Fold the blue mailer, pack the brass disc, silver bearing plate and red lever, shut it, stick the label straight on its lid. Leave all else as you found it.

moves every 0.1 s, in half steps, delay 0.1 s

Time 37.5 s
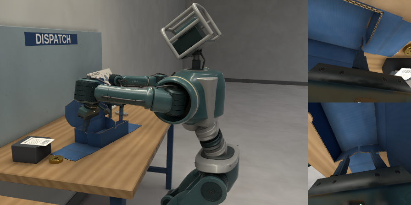C513 R453611613500600500411500545063e514563657 L421611564473596512459500409000e447545484

L474470458495502490500
R504526500 L471486431493502484500
L469504409490502481500e513502445
L471512399490504481500e515502446
L473514399490504481500
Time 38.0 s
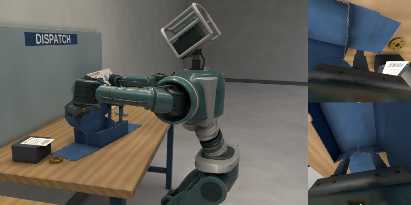C513 R453611613499600500411499545063e514563657 L415607549483598508457500410000e449545475

L486522402492502482500
L500532406492502486500
L514542409493502491500
L519548417497500492500
L517556440498500495500
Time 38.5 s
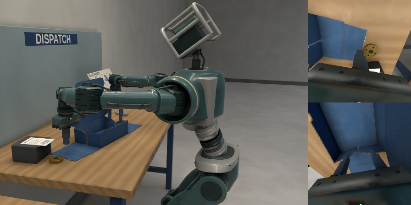C513 R453611613499600500411499545063e515563657 L413614523497600501455500411000e455549460

L511560466497500497500
L503552486
L499540497
L499528502
L499518502
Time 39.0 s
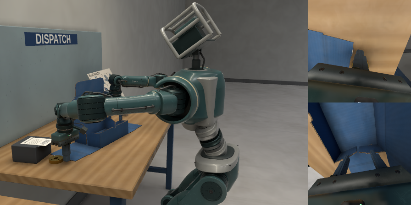C513 R453611613499600500411499545063e515563657 L416628513500600500455500411000e457554454

L497512501
hold
hold
L502510505
R504528500 L505508510
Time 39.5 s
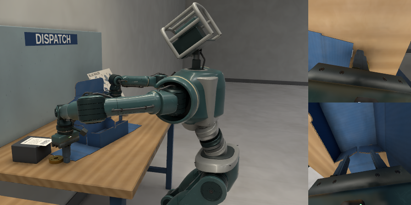C513 R453611613499600500411499545063e514563657 L416629513500600500455500411000e457554454

R504530500 L510506519e495496509
R504532500 L514504525e494494510
R504534500 L510502519
L504498512
L505486515
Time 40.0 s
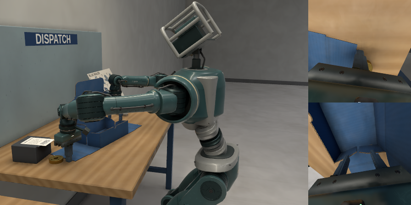C513 R453611613499600500411499545063e515563657 L418629516499600499455499410000e456553456

L504470517505502498500
L508456523514502492500
L512452530523500490500
L516454541534500483500
L523464552543502478500
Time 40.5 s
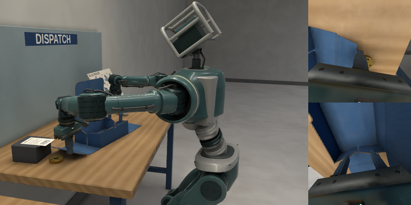C513 R453611613499600500411499545063e514563657 L420618519506599513456514411000e459551452

L525482557545502477500
L524504554543502478500
L514520540532500484500
L507534526521500491500
L504540523511500494500
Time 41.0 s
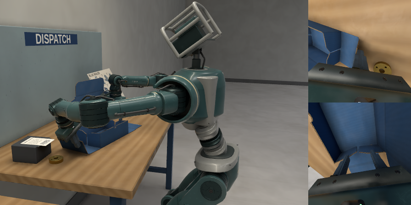C513 R453611613499600500411499545063e514563657 L425618530521588543460548422000e460557450

L502546522506500496500
L500526522505500498500
L499490519508500497510e496496505
L498470527513500494509e496494505
L495462535516500493520e495498507
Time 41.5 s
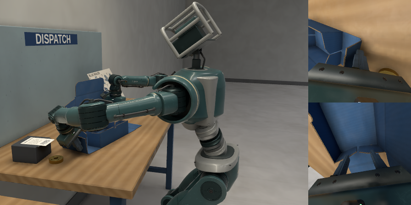C513 R453611613499600500411499545063e514563657 L425621534524584548462554425004e459559452

L495462541519500490500e490500513
L495464545523500490524
L494474549523500490500
R506534500501498498500 L493482551519500490522
L492488553514500492500
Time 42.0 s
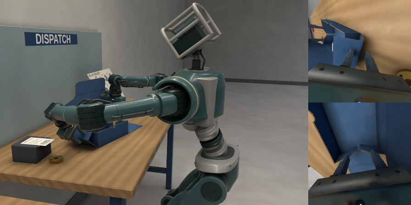C513 R453611613499600500411499545063e514563657 L424612545532570564468571438043e456560456

L494494554511498494525
L499498553508498497500
L504498551502498501516
L509500549492498505500
L513504544479500509489
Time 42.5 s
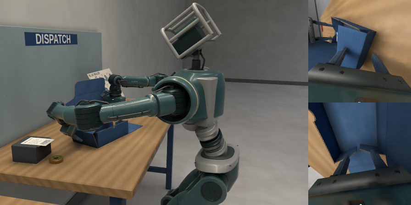C513 R453611613499600499411499545063e514563657 L425610559533567566469574440075e452562464

L514514536466500517500e479454543
L510520525454498525480e480442552
L505524515447498526500
L500526504447500525500
L497522501458500520500
